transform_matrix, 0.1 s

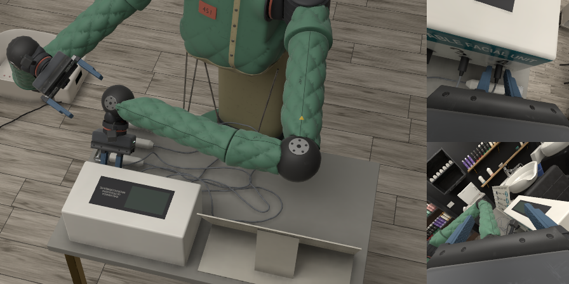R 717 -112 330, 20 97 -12, 88 -23 -42, 110. L 743 -53 64, 58 13 -80, 22 -98 0, 27. Camera 1683 736 1595, -58 -29 -76, -44 90 -1
right matrix: 0.435 0.879 0.196 0.717 0.023 -0.228 0.973 -0.112 0.900 -0.419 -0.119 0.330; gripper: 0.110
left matrix: 0.785 0.217 0.581 0.743 0.176 -0.976 0.126 -0.053 0.594 0.004 -0.804 0.064; gripper: 0.027

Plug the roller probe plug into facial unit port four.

right matrix: 0.436 0.879 0.195 0.717 0.023 -0.228 0.973 -0.112 0.900 -0.420 -0.119 0.330
left matrix: 0.784 0.218 0.581 0.740 0.176 -0.976 0.128 -0.054 0.595 0.002 -0.804 0.069
